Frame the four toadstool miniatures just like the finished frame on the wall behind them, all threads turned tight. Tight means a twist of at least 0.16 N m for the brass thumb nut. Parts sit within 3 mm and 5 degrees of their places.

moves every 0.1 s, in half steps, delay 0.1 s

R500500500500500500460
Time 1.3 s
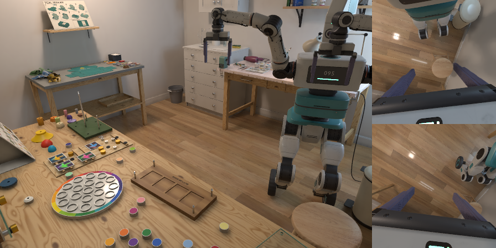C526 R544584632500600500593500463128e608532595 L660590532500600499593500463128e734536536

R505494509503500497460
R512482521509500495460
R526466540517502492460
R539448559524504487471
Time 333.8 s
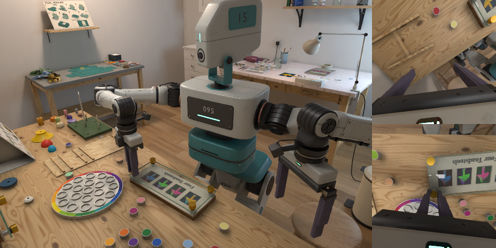C526 R447645447500600500542500409022e410590511 L568627373499600501470499595128e634585398

R500500500500608500500
R500500500500608500500
R500500500500608500500
R499500502500606500500e501490503
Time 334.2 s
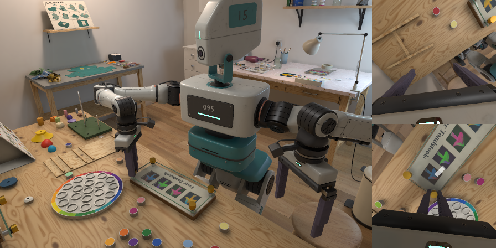C526 R447646446500600500452500412022e410589511 L568627373499600501470499595128e634584398

R499500502500606500500
R499500502500608500500
R499500502500608500500
R499500502500606500500e501488503
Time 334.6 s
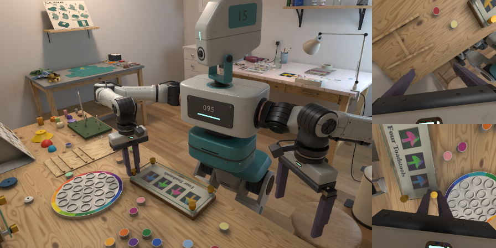C526 R447646446500600500406500465022e410587512 L568627373499600501470499595128e634584398

R499500502500606500500
R499502502500608500500
R499502502500608500500
R499502502500608500500e501490503
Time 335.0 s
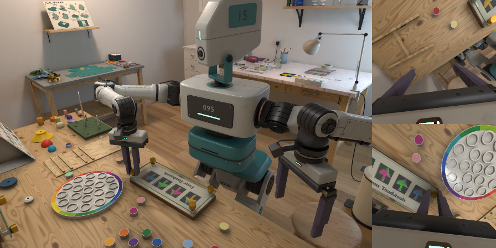C526 R447646446500600500411500545022e410585512 L568627373499600501470499595128e634584398

R500502500500606500500
R500502500500606500500
R500502500500608500500
R500502500500608500500e501490503
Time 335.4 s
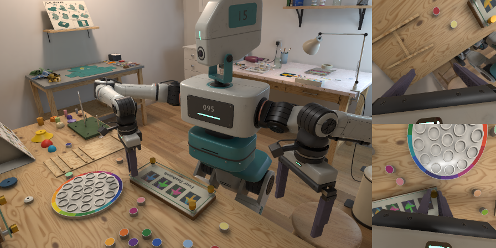C526 R447646446500600500483500598022e411583512 L568627373499600501470499595128e634584398

R500502500500606500500
R500502500500606500500
R500502500500600500510
R500502500500562500508
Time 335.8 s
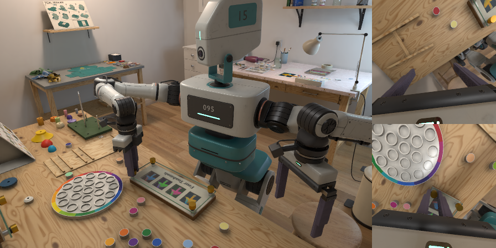C526 R447646447500600500558500581022e411581512 L568627373499600501470499595128e634584398

R500502500500522500500
Re502492501
hold
hold
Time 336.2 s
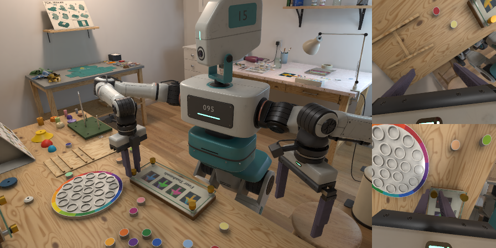C526 R447646447500600500566500575030e411580513 L568627373499600501470499595128e634584398

R500498500500492500500
R500498500500454500500
R500500500500412500500
R500500500500396500500
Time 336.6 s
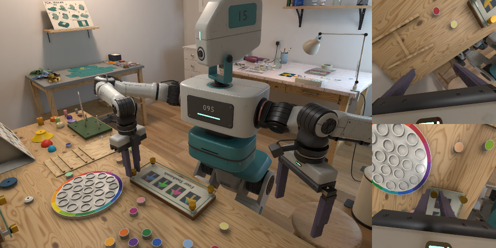C526 R447646447500600500546500589030e411581512 L568627373499600501470499595128e634584398

R500500500500394500500
R501500498500392500500
R500502500500392500500e500502500
R500500500500394500500
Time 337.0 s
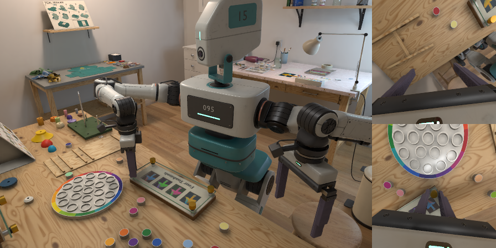C526 R447646446500600500466500594030e411583512 L568627373499600501470499595128e634584398

R500498500500394500500
R500500500500392500500
R500500500500392500500
R500500500500394500500
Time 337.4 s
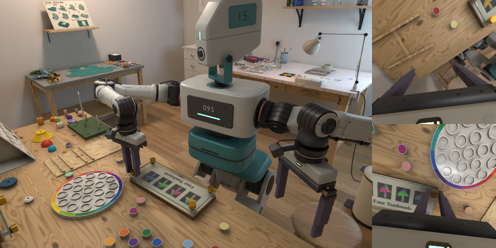C526 R447646447500600500408500539030e410586512 L568627373499600501470499595128e634584398

R500500500500394500500
R500502500500392500500e500502500
R500502500500392500500
R500500500500394500500
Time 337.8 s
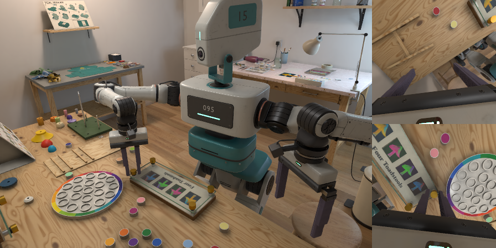C526 R447646447500600500414499450030e410587512 L568627373499600501470499595128e634584398

R500500500500394500500
R500500500500394500500
R500500500502392501500
R500500500502392501500e499504497
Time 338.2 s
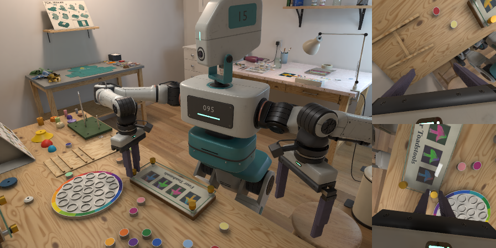C526 R447646447500600500468500405030e410589511 L568627373499600501470499595128e634584398

R500500500500394500500
R500500500500394500500
R500500500500392500500
R500500500500392500500e501504498
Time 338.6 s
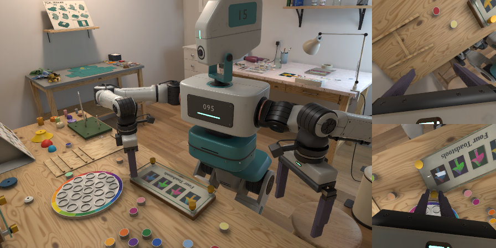C526 R447646446500600499557500418030e410591511 L568627373499600501470499595128e634584399

R499500502502394501500
R500500500502394501500
R500500500500392500500
R498500499500392500500e501502498
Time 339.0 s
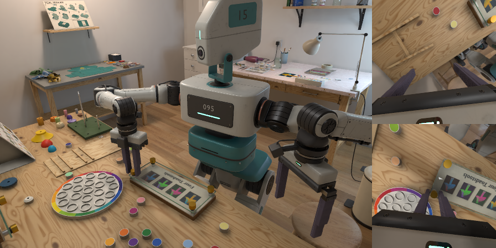C526 R447646447500600500599500485030e410592511 L568627373499600501470499595128e634584399

R500500500500402500500
R500500500500440500500
R500500500500478500500
hold
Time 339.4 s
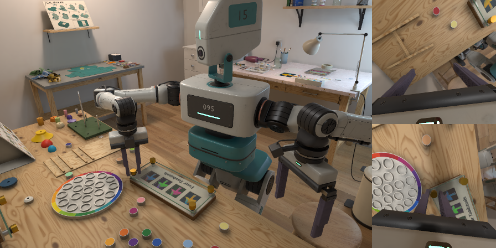C526 R447646447500600500594500533030e410592511 L568627373499600501470499595128e634584399

R500500500500500500482
hold
hold
hold
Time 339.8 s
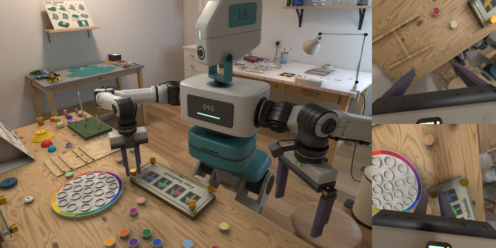C526 R447646447500600500594500533022e410592511 L568627373499600501470499595128e634584399

hold
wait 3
R500500500500546500500
R500500500500592500500
R500500500500606500500e502488501
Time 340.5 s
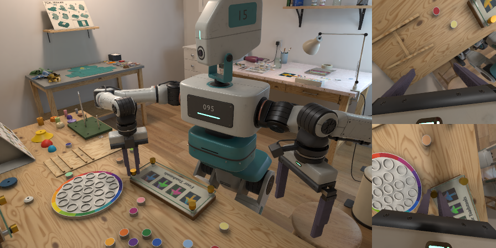C526 R447646447500600500600500509022e410592511 L568627373499600501470499595128e634584399

R500500500500608500500
R500500500500608500500
R500500500500606500500
R500500500500606500500
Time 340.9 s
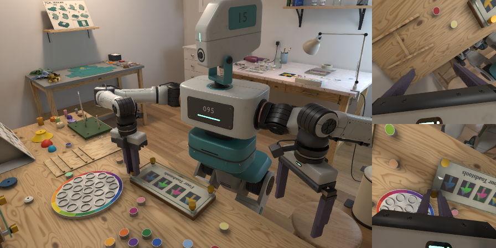C526 R447646447500600500567500426022e410591511 L568627373499600501470499595128e634585398

R500500500500608500500
R500500500500608500500e500492500
R500500500500608500500
R500502500500608500500
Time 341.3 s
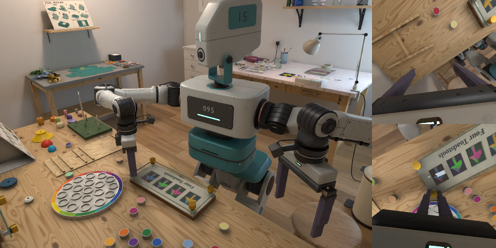C526 R447646447500600500491500400022e410589511 L567627373499600501470499595128e634584398

R500502500500606500500e501488503
R500502500500606500500
R500502500500608500500
R500502500500608500500
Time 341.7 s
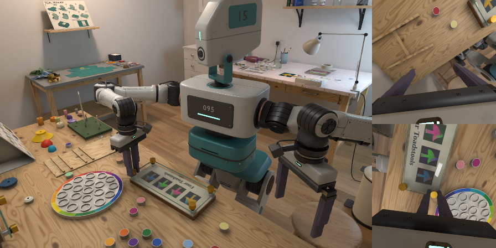C526 R447646446500600500421500439022e410587511 L568627373499600501470499595128e634584398

R500502500500608500500
R500502500500608500500
R500502500500606500500e501488503
R500502500500606500500
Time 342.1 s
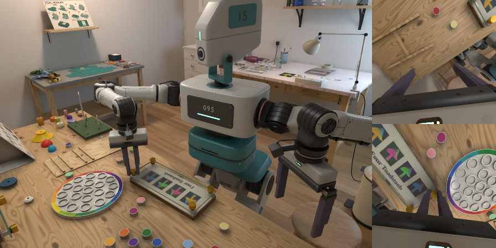C526 R447646446500600500401500516022e410586512 L568627373499600501470499595128e634584398

R500502500500606500500
R500502500500594500500
R500502500500580500500
R500502500500576500500
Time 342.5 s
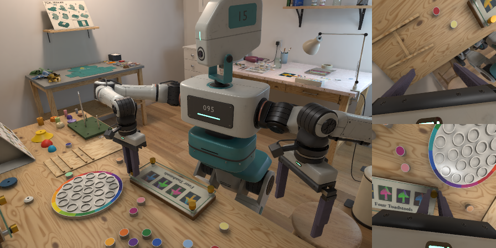C526 R447646446500600500431500572022e410585512 L568627373499600501470499595128e634584398

R500502500500576500500
R500502500500576500500e501488503
R500500500500576500500
R500500500500576500500
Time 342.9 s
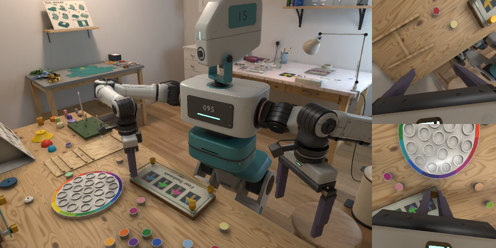C526 R447646447500600500481500598021e411583512 L568627373499600501470499595128e634584398

R500500500500572500500
R500500500500546500500
hold
hold
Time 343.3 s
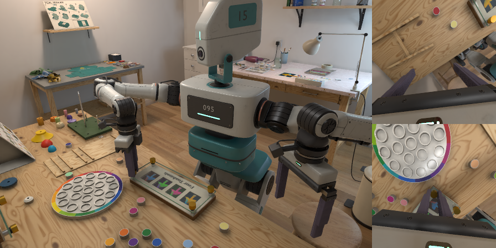C526 R447646447500600500521500598022e411582512 L568627373499600501470499595128e634584398

R500500500500522500500
R500500500500542500500
R500500500500548500500
R499500502500544500500
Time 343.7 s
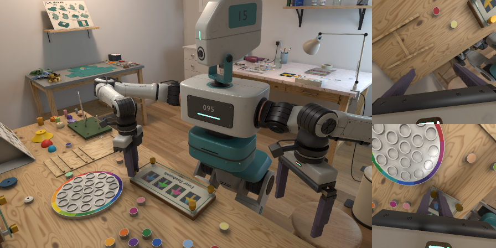C526 R447646446500600500540500592022e411582513 L568627373499600501470499595128e634584398

R499500502500526500500
R500500500502510501500
hold
hold
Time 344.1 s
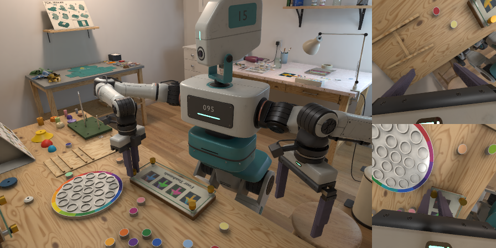C526 R447646447500600500555500584021e411582512 L568627373499600501470499595128e634584398

R500500500500498500510
R500500500500498500509
hold
hold
R500500500500492500500
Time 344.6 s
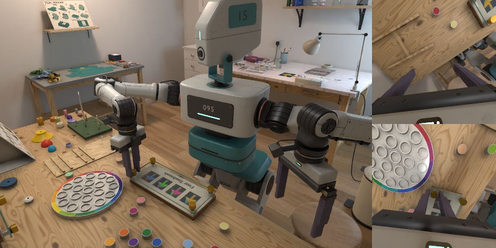C526 R447646447500600500554500584030e411582512 L568627373499600501470499595128e634584398

R500500500500456500500
R500500500500418500500e500502500
R500500500500402500500
R500500500500398500500
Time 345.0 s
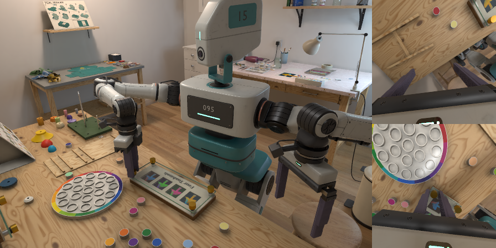C526 R447646447500600500505500600030e411582512 L568627373499600501470499595128e634584398

R500500500500398500500
R502500501500398500500
R500500500500398500500e500502500
R500502500500398500500
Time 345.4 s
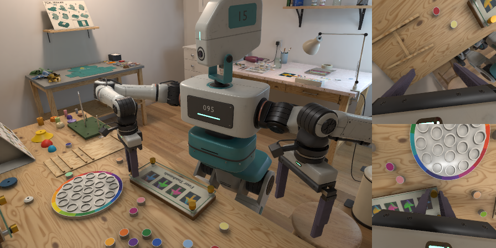C526 R447646447500600500433500574030e410584512 L568627373499600501470499595128e634584398

R500500500500398500500
R500500500500398500500
R500500500500398500500
R500500500502398501500
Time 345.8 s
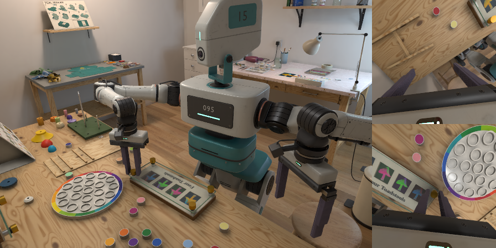C526 R447646447500600500400500505030e410586512 L568627373499600501470499595128e634584398

R500500500502398501500e499504497
R500500500501398498500
R500500500501398498500
R500500500500404500500
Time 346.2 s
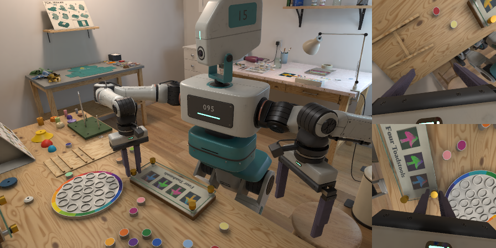C526 R447646447500600500426500433030e410588511 L568627373499600501470499595128e634584398

R500500500500440500500
R500500500500480500500
hold
R500500500500500500482
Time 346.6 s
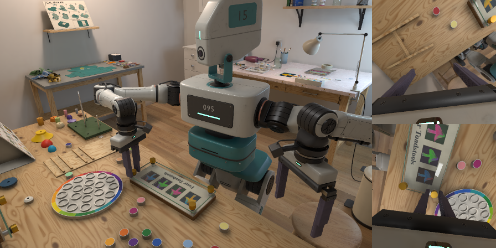C526 R447646447500600500446500416030e410589511 L568627373499600501470499595128e634584398

hold
hold
hold
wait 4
R500500500500520500500
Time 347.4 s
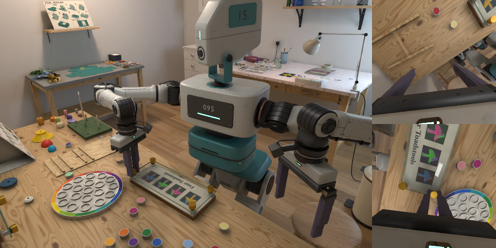C526 R447646447500600500446500416021e410589511 L568627373499600501470499595128e634584398

R500500500500540500500e501488503
R500500500500546500500
R500500500500546500500
R500500500500530500500
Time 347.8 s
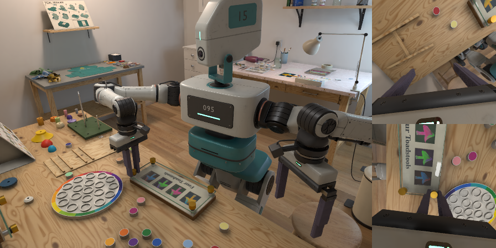C526 R447646447500600500426500433022e410587511 L568627373499600501470499595128e634584398

hold
hold
R500500500500502500510
R500500500500502500509
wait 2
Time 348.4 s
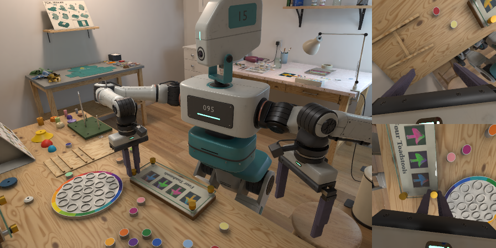C526 R447646447500600500421500439022e410587511 L568627373499600501470499595128e634584398

hold
hold
R500498500
R500484500
